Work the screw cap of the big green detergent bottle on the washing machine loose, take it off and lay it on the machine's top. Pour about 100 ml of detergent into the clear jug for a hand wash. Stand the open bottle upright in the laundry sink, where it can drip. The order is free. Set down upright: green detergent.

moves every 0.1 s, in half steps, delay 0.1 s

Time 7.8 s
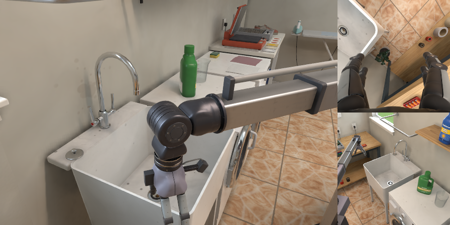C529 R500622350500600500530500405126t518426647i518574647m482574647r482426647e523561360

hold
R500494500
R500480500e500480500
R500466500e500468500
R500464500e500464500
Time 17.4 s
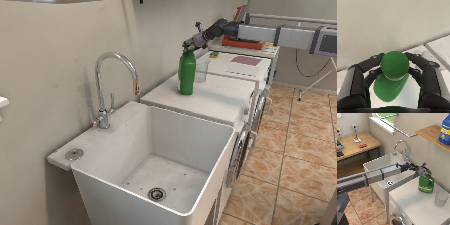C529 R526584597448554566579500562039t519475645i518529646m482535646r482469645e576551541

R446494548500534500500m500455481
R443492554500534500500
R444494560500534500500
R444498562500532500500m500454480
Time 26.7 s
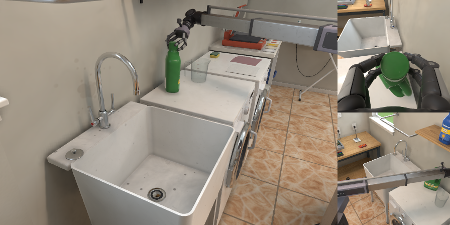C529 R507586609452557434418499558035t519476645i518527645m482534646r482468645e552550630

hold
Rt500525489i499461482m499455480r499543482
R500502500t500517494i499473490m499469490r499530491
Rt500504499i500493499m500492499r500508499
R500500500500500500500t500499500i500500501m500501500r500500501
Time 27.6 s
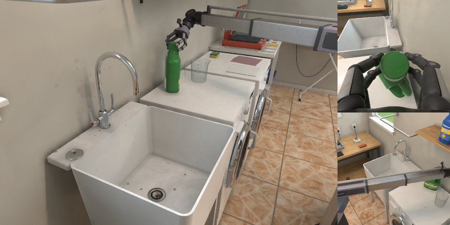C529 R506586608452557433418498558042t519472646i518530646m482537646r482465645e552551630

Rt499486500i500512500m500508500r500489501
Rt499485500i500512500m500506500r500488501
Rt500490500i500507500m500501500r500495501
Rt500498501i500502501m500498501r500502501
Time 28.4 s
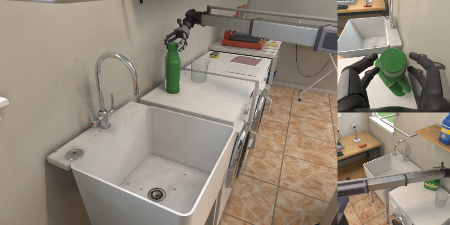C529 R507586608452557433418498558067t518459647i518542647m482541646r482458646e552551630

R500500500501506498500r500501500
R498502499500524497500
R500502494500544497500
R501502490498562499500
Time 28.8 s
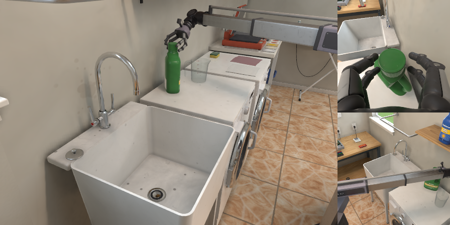C529 R506586608443558442429500570066t518459647i518541647m482541647r482459646e557550625

R502500489498572499500
R502500489500576500500
R501500490500580500500
R501500490500582500500
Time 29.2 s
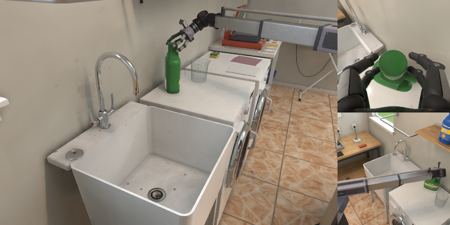C529 R506586607421558479475501597066t518459647i518541647m482541647r482459646e570551601

R501500490500582500500
R501500490500580500500
R498500490502578501500
R495500490503570500500
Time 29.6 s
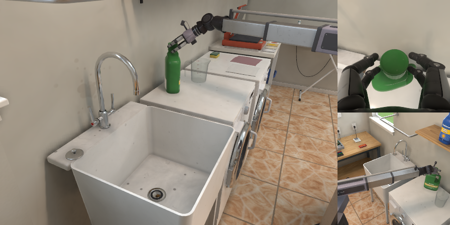C529 R506586607423558526533502594066t518459647i518541647m482541647r482459646e571551574

R494500492503562500500
R494500495502560501500
R494500495500560500500
R492500493501560498500
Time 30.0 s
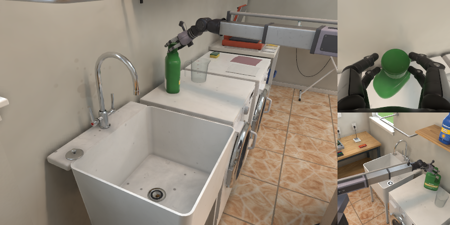C529 R506586606441558556570502572066t518459647i518541647m482541647r482459646e562551557

R491500495501566498500
R491500495501570498500
R490500497501576498500
R490498499503580500500
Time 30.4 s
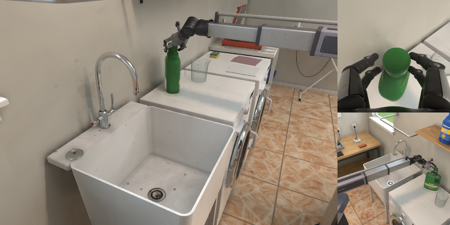C529 R505586606475559577596501529066t518459647i518541647m482541647r482459646e541550545

R492498501503570500500
R493498499501558498500
R496500499501538498500
R496500499
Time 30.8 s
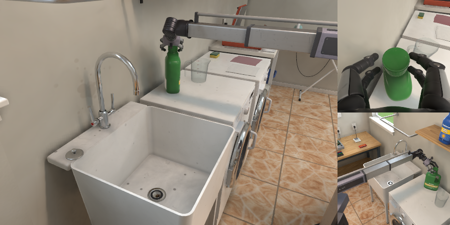C529 R504586606508558581599502489066t518459647i518541647m482541647r482459646e521551544

hold
hold
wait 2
Rt500504500i500496500m500496500r500504500
Rt500505500i500495500m500495500r500505500
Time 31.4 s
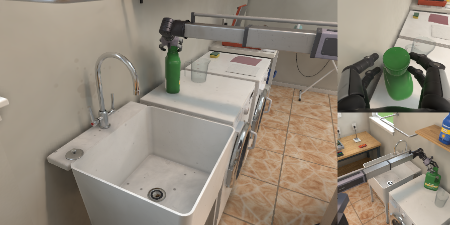C529 R504586606510557581599501487065t518460647i518541647m482541647r482459646e520551544

Rt500505500i500495500m500495500r500505500
Rt500505500i500501500m500501500r500505500
Rt500505500i500501500m500501500r500505500
Rt500505500r500505500
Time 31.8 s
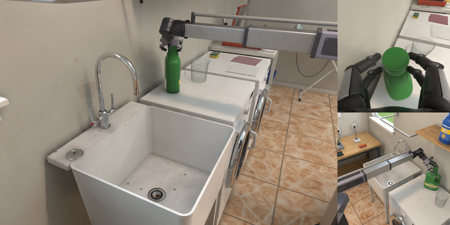C529 R505586606510557581599501487058t518466647i518540647m482540647r482465647e520551544

Rt500505500r500505500
Rt500505500r500505500
Rt500505500r500505500
Rt500505500r500505500
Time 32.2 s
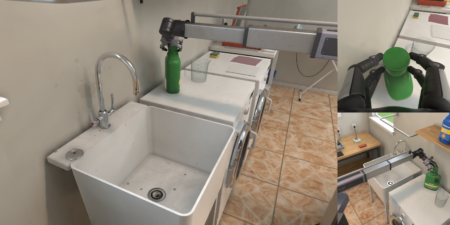C529 R504586606510557581599501487053t518472647i518541647m482540647r482471647e520551544

Rt500500499r500505500
Rt500499500r500505500
Rr500501500
Rt500511497i500486498m500486498r500513496
Rt500524492i500468492m500468492r500529488
Rt500533485i500453483m500454483r500543477
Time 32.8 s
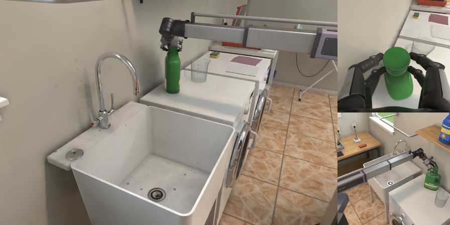C529 R504586606510557581599501487050t518473646i518539646m482539646r482475646e520551544

Rt500532485i500453482m500454482
Rm500455483
Rt500531486
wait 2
R503500500500486500500
R504500498500470500500
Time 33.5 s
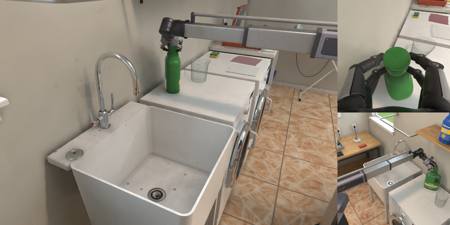C529 R504586606507558581600501491048t519475646i518538646m482538646r482477646e522551544

R508500497499456502500
R508502497499446502500
R510502498500440500500
R508502499500438500500
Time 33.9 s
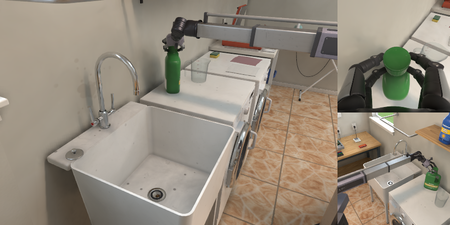C529 R505586605478558578596501527048t519475646i518538646m482537646r482477646e540551544

R508502499499438502500
R510502501499438502500
R509502502500438500500
R507502504500440500500
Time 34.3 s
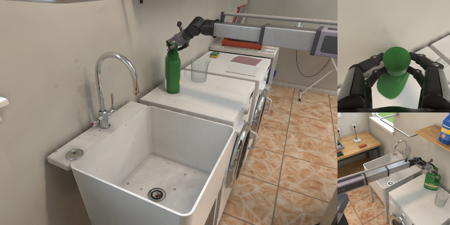C529 R506586605447558561576501565048t519475646i518538646m482537646r482477645e559551552

R509502505499438502500
R508502507497438500500
R505502507498438499500
R505502507500438500500
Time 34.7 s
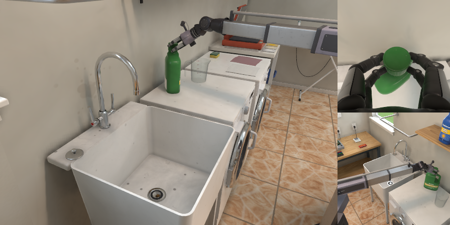C529 R507586605426558533541501591048t519475646i518538646m482537646r482477646e571551568

R503502508499438502500
R503502508499438502500
R502502510500438500500
R502502510500436500500
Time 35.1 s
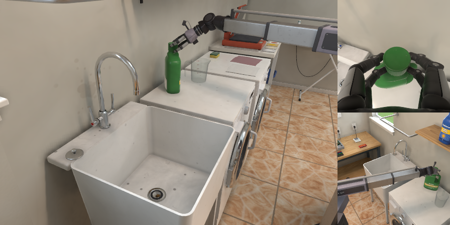C529 R508586605419558499499501600048t519475646i518538646m482537646r482477645e575551588

R501502508498438499500
R499502510498438499500
R499500510500438500500
R497502510498438499500
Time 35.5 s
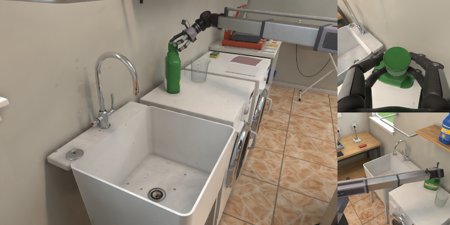C529 R508586606427558464456500590048t519475646i518538646m482537646r482477645e569551609

R497502510498438499500
R495500509498440499500
R496502507498448499500
R498502506500460500500
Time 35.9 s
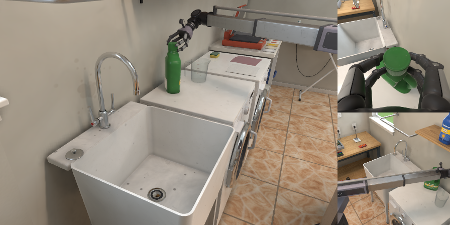C529 R509586607448558437423501564048t519475646i518538646m482537646r482477645e556551627

R497500503500478500500
hold
hold
R499502502500500500500
hold
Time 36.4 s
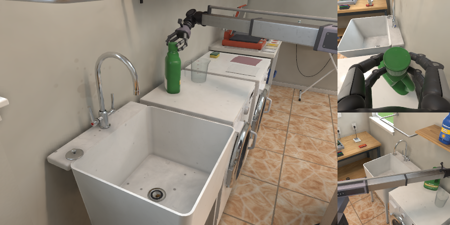C529 R509586607454558433418500557048t519475646i518538646m482537646r482477645e553551630

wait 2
Rt500527489i500460487m500461488r500536483
Rt500512496i500482497m500483497r500516495
Rt500499500i500500501m500500501r500500501
Rt500499500i500501500m500501500r500499500
Rt500498500i500501500m500501500r500499500
Rt500498500i500501500m500501500r500499500
Rt500496500i500503500m500504500r500496500
Rt499486500i500509500m500509500r500484500
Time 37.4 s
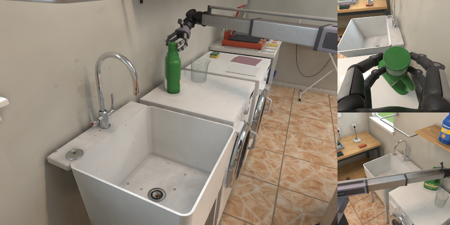C529 R509586607454558433418500557054t519471646i518541647m482540646r482474646e553551630

Rt499488500i500507500r500483500
Ri500503499m500504500r500488500
Rt500498500i500498499m500499500r500496500
Ri500496500m500496501
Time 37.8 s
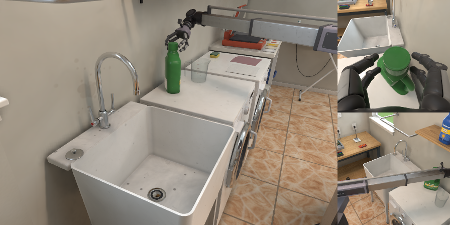C529 R508586607454558433418500557072t518459646i518547646m482548646r482458646e553551630

Ri500496500m500495500
Ri500496500m500495500
Ri500496500m500496500
R500500500500502500500
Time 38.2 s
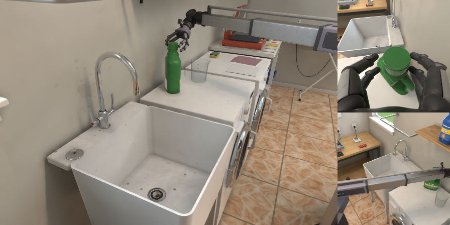C529 R508586607454558433418500557068t518459646i518543646m482543646r482459646e553551630

R497498503497524500500
R493494505497556503500
R497494500497574503500
R502496494499580502500
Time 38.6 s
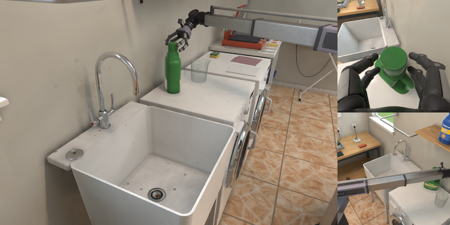C529 R507586609438557446435501576066t518459646i518541646m482541646r482459646e563551620

R502500491500582500500
R503500490502580501500
R504498493502554501500
hold
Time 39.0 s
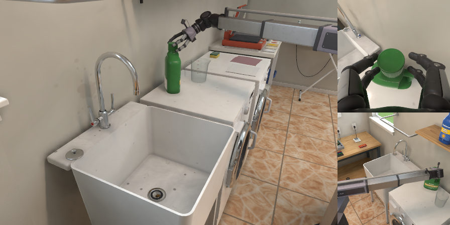C529 R507585608418556487485501599066t518459646i518541646m482541646r482459646e574551596

R497502503500506500500
hold
hold
hold
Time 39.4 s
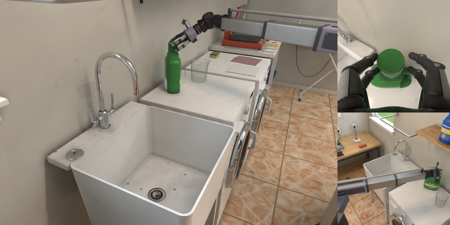C529 R507585608418556491490501599066t518459646i518541646m482541646r482459646e574551595

hold
Rt500504500i500495500m500495500r500505500
Rt500505500
Ri500495500m500495500r500505500
Rt500499500i500495500m500495500r500500501
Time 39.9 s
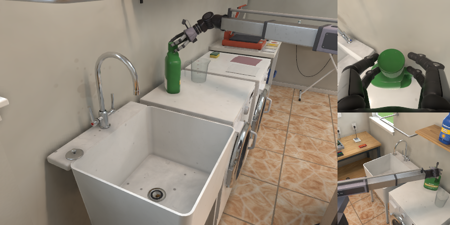C529 R507585608418556491490501599060t518462646i518537646m482537646r482462646e574551595

Ri500495500m500495500r500499500
Rt500499500i500495500m500495500
Ri500495500m500495500
Ri500495500m500495500
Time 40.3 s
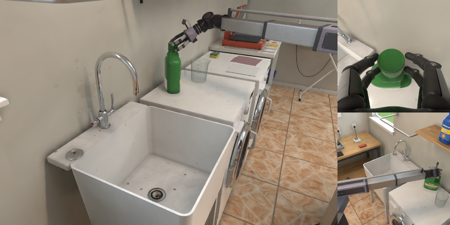C529 R507585608418556491490501599055t518460646i518531646m482531647r482461646e574551595

Ri500495500m500495500
Ri500495500m500495500
Ri500495500m500501500
Rt500510499i500488497m500487497r500514498
Rt500523495i500472489m500470489r500532492
Rt500534490i500458478m500456478r500546483
Rt500533489i500457477m500456477r500546482
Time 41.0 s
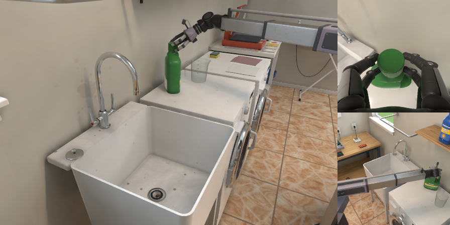C529 R507585608418556491490501599047t518463646i518526646m482527646r482463646e574551595

Rt500532490r500545483
Ri500458478m500457478
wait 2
R500500503500482500500
R499502504500462500500
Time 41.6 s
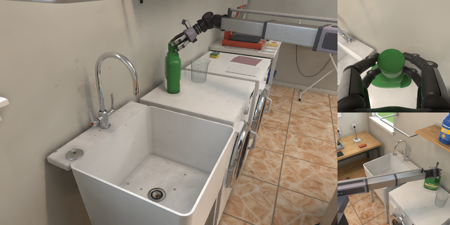C529 R507585608418557490489501599046t519464646i518526646m482527646r482464646e573551597

R496502507500454500500
R495502506500452500500
R495502506500452500500
R496502507500454500500
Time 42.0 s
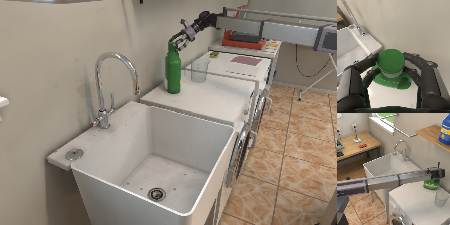C529 R507586608424557468461501592046t519464646i518526646m482527646r482464646e569551609

R498502506500470500500
hold
hold
hold
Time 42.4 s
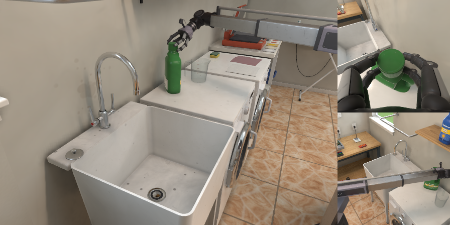C529 R506586608433557452443501582046t519464646i518526646m482527646r482464646e563551618

R497496503
R497482503e502482501
R499466502e502466501
R502454501e503456500
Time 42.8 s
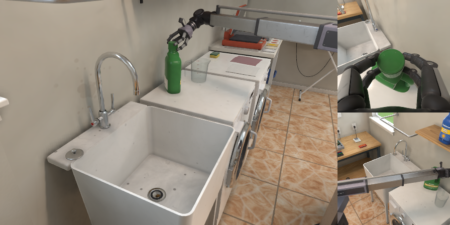C529 R506582608433557452442501582046t519464646i518525645m482527646r482464646e563547618

R502454501e502458501
R499466502e502468501
R500484500
hold
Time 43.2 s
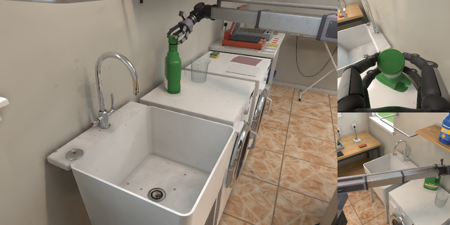C529 R506575609433557452442501582045t519464646i518525645m482527646r482464646e563540619

hold
hold
hold
R503492484499506504500
R509488468496514507500
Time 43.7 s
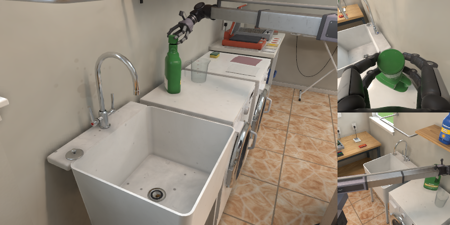C529 R506575608433557452443501582045t519464646i518525645m482527646r482464646e564540617

R515490455498528506500
R515496455500540503500
R512500455500548500500i501459480m501457479r501545483
R510500458500550500500
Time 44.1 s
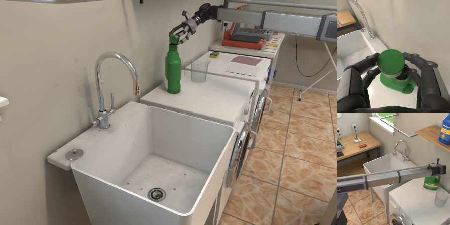C529 R509574600422554469463500593045t519464646i518525645m482527646r482464646e574540597

R508500460500550500500
R510500461500550500500
R510500458501550498500
R510502458501550498500
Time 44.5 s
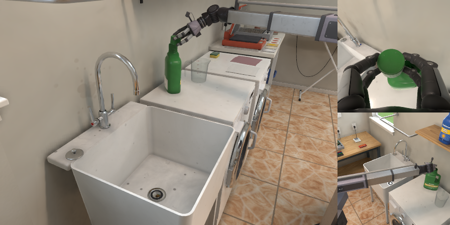C529 R511574592416554499499501600045t519464646i518525645m482527646r482464646e580540572

R508504457501550498500
R508506457500552497500
R507508456498552496500
R507508456498554496500
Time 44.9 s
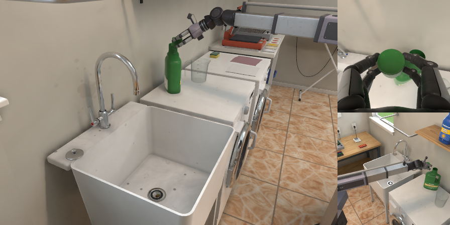C529 R513575584422556529536500593045t519464646i518525645m482527646r482464646e579540547

R505510457498554496500
R504512459497554495500
R503514460495556493500
R503514460494560495500
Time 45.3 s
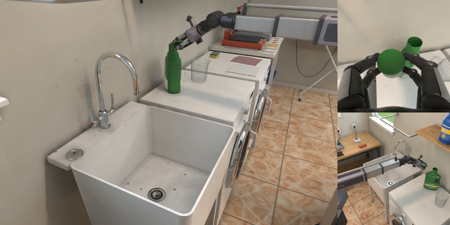C529 R514577575441559555568500573045t519464646i518525645m482527646r482464646e570540526

R504514461494562495500
R506516463492562493500
R503514469493554496500
R502512476493542496500
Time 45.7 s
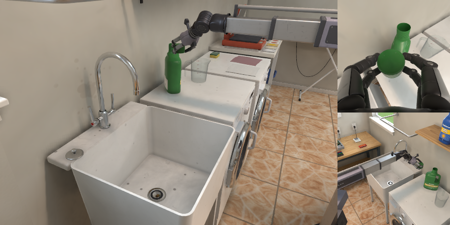C529 R516580568471564571593500538045t519464646i518525645m482527646r482464646e555540512

R502508489494524498500
hold
hold
R500500500
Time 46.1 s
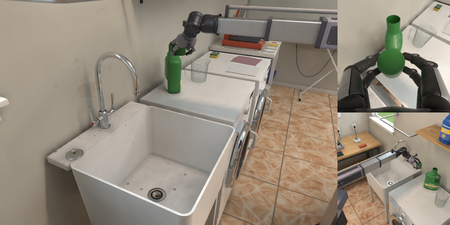C529 R516581565482566573597500524045t519464646i518525645m482527646r482464646e550540511

hold
R500504500500500500500t499531489i501459480m501457478r501545483
R500512500e498512499
R500522500e498522499
R500532500e498532499
